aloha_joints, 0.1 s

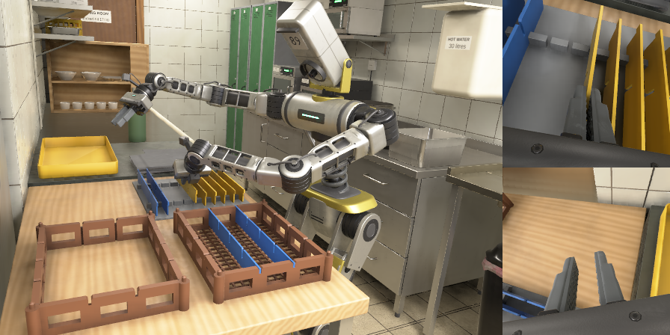R joints 89 77 -77 86 -89 53 -3, 574 -448 228, 75 16 -64, 21 -98 0, 20. L joints 64 -10 -69 59 -91 61 -49, 425 -244 56, -18 -73 -66, -97 24 0, 3. Torso joints 422. Base. Camera 1075 920 497, -60 -75 -28, -79 61 6
[1.109, -0.168, -1.203, 1.038, -1.581, 1.067, -0.854, 0.03, 1.556, 1.339, -1.335, 1.508, -1.548, 0.917, -0.049, 0.19, 0.422, 0.000, 0.000, 0.000]

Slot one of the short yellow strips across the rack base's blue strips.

[1.171, -0.133, -1.177, 1.113, -1.561, 1.116, -0.781, 0.00, 1.556, 1.339, -1.335, 1.509, -1.549, 0.917, -0.048, 0.19, 0.422, 0.000, 0.000, 0.000]
